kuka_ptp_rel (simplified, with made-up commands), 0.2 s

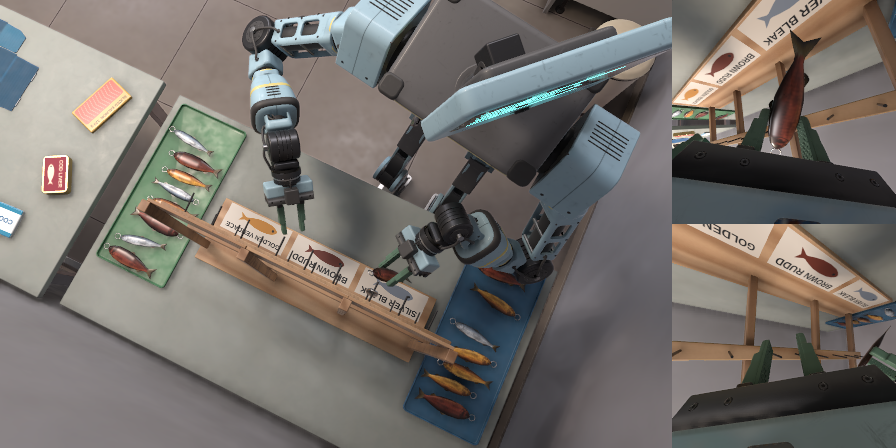R joints 40 56 -28 132 50 -52 -3, 474 -191 185, 61 54 -58, -75 63 -20, 34. L joints 44 18 -48 140 -3 -95 11, 430 63 194, 76 -24 -61, 52 78 35, 40. Torso joints 430. Base. Camera 601 25 1447, -15 -11 -98, -59 81 0

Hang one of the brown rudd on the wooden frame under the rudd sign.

R: PTP_REL {A1 1.96, A2 7.60, A3 -1.71, A4 -6.49, A5 16.02, A6 2.61, A7 -15.67}
L: PTP_REL {A1 0.01, A2 -3.37, A3 -1.94, A4 0.29, A5 -8.42, A6 0.84, A7 3.45}
L: GRIP(38.4)
